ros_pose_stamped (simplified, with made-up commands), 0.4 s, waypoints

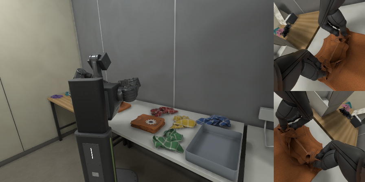R 592 48 71, -13 -29 -95, 36 88 -32, 1, tips 13 27 106, 20 39 104, 3 42 106, -11 39 102, -23 39 92. L 482 114 71, -25 -20 -95, -75 -58 32, 2, tips 13 -26 105, 18 -41 105, 5 -41 107, -11 -38 103, -23 -40 92. Base. Camera -799 -451 547, 95 20 -25, 19 -98 -6
right_pose: {position: {x: 0.5922, y: 0.0475, z: 0.0705}, orientation: {x: -0.193, y: -0.968, z: 0.158, w: 0.034}}
right_gripper: {position: 0.0011}
right_thumb: {thumb_x: 0.0126, thumb_y: 0.0268, thumb_z: 0.1060}
right_index: {index_x: 0.0197, index_y: 0.0391, index_z: 0.1045}
right_middle: {middle_x: 0.0034, middle_y: 0.0419, middle_z: 0.1062}
right_ring: {ring_x: -0.0111, ring_y: 0.0388, ring_z: 0.1021}
right_little: {little_x: -0.0228, little_y: 0.0394, little_z: 0.0917}
left_pose: {position: {x: 0.4824, y: 0.1142, z: 0.0706}, orientation: {x: 0.886, y: -0.435, z: -0.072, w: 0.146}}
left_gripper: {position: 0.0023}
left_thumb: {thumb_x: 0.0128, thumb_y: -0.0259, thumb_z: 0.1053}
left_index: {index_x: 0.0183, index_y: -0.0409, index_z: 0.1051}
left_middle: {middle_x: 0.0050, middle_y: -0.0408, middle_z: 0.1068}
left_ring: {ring_x: -0.0107, ring_y: -0.0383, ring_z: 0.1025}
left_little: {little_x: -0.0232, little_y: -0.0397, little_z: 0.0920}
base: {forward: 0.0000, left: 0.0000, turn_left: 0.000}

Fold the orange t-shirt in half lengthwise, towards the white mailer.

right_pose: {position: {x: 0.5974, y: 0.0587, z: 0.0386}, orientation: {x: -0.211, y: -0.954, z: 0.210, w: 0.046}}
right_gripper: {position: 0.0000}
right_thumb: {thumb_x: 0.0146, thumb_y: 0.0524, thumb_z: 0.0966}
right_index: {index_x: 0.0167, index_y: 0.0294, index_z: 0.1000}
right_middle: {middle_x: 0.0038, middle_y: 0.0360, middle_z: 0.1028}
right_ring: {ring_x: -0.0108, ring_y: 0.0387, ring_z: 0.1020}
right_little: {little_x: -0.0227, little_y: 0.0402, little_z: 0.0917}
left_pose: {position: {x: 0.4876, y: 0.1262, z: 0.0384}, orientation: {x: 0.882, y: -0.419, z: -0.093, w: 0.193}}
left_gripper: {position: 0.0000}
left_thumb: {thumb_x: 0.0145, thumb_y: -0.0490, thumb_z: 0.0970}
left_index: {index_x: 0.0162, index_y: -0.0293, index_z: 0.0999}
left_middle: {middle_x: 0.0044, middle_y: -0.0333, middle_z: 0.1029}
left_ring: {ring_x: -0.0105, ring_y: -0.0378, ring_z: 0.1023}
left_little: {little_x: -0.0227, little_y: -0.0405, little_z: 0.0918}
base: {forward: 0.0000, left: 0.0001, turn_left: 0.000}
